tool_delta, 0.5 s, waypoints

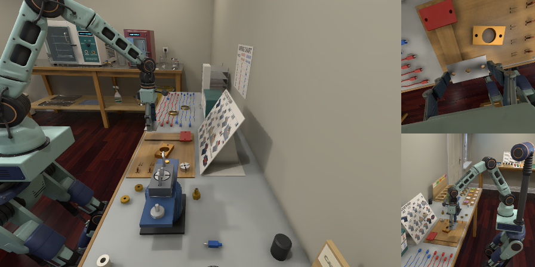R -232 398 844, 0 100 1, 5 1 -100, 105. Base. Camera 514, 2 47 88, 100 -3 0

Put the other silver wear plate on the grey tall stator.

R543671418499500500494 B500500500
